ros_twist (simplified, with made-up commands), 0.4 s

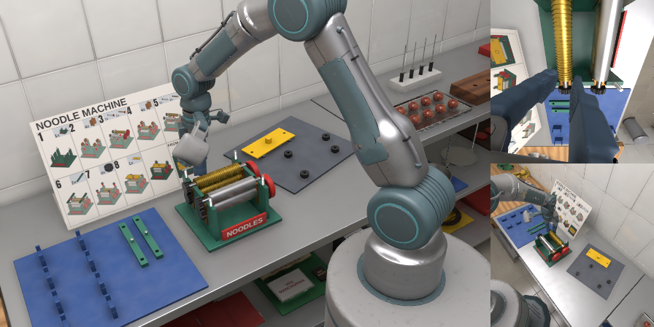R 569 83 163, 1 5 -100, -87 49 1, 25. Base. Camera -326 705 928, 62 -54 -57, -68 -73 -5

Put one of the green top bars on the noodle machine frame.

twist: {linear: {x: 0.072, y: 0.263, z: -0.014}, angular: {x: 0.29, y: 0.12, z: -1.57}}
gripper: {position: 0.025}
cmd_vel: {linear: {x: 0.000, y: 0.000}, angular: {z: 0.000}}
